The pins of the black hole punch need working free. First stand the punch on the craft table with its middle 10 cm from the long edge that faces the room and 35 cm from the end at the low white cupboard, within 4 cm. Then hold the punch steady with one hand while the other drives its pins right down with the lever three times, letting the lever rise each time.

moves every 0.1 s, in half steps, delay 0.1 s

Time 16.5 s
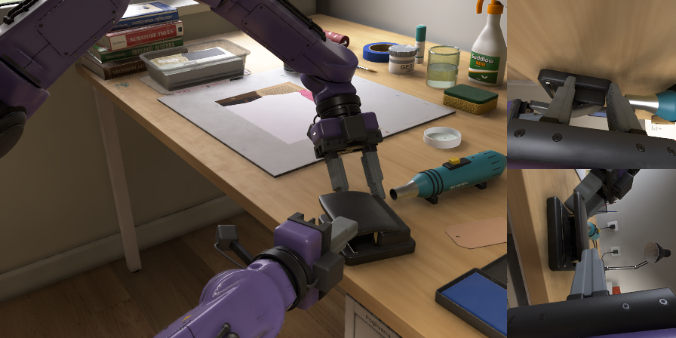C527 R523602406562509578506400507000e433587302 L532613435516577438597499525043e464521440

R514456503 L498500499
R510462503
R501470498
R484474483e503494465
R470478466e495518441 L498498499500500500517
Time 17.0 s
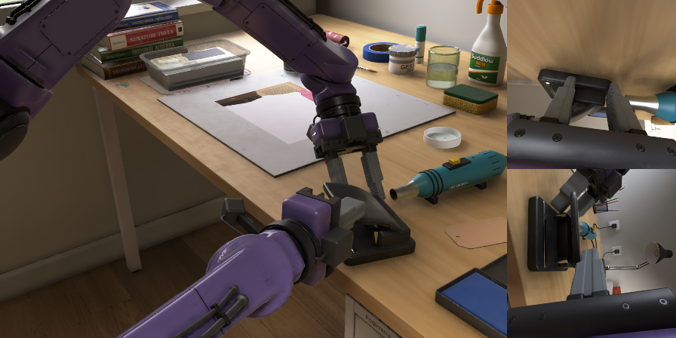C527 R525595407561513578509401510000e436578301 L532613435516577438597500525043e463520439

R456478447e490534420
R447478438500500500540 L499496502
R442476433500500500540 L496478516
R442478433500500500540 L489456533
R448480441500500500540 L480432551
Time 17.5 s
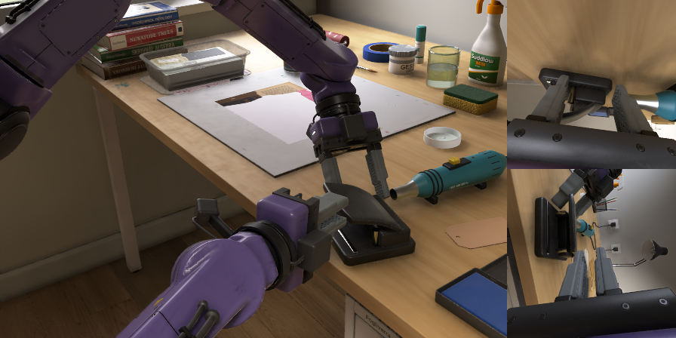C527 R517591397561514578509401511030e434583286 L532612435516576438597500525060e463519439

R455482449501500498540 L473414560
R469488465501498498525 L465404563e454462514
L461404561e456464511
L470430543
R499500497500500500500 L482460525
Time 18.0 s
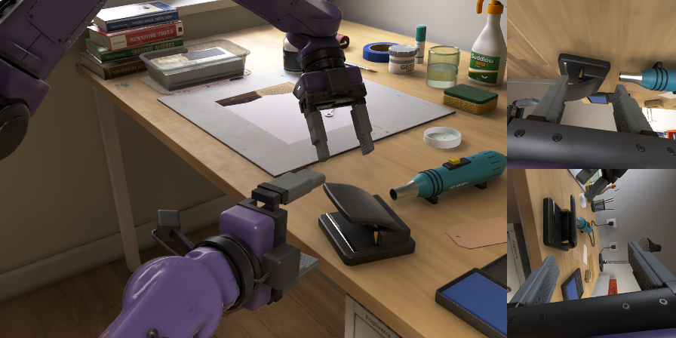C527 R509588388561514578509401511094e431585274 L527595446517577438597499525060e455513442

R500500500
hold
hold
hold
hold
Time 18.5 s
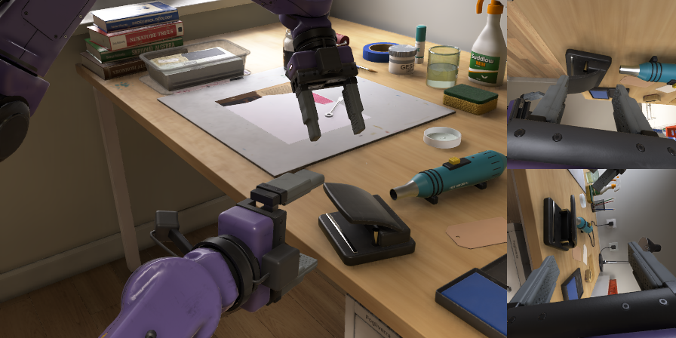C527 R509588388561514578509401511094e431585274 L525590449516577438597500525060e453511443

hold
hold
hold
hold
hold
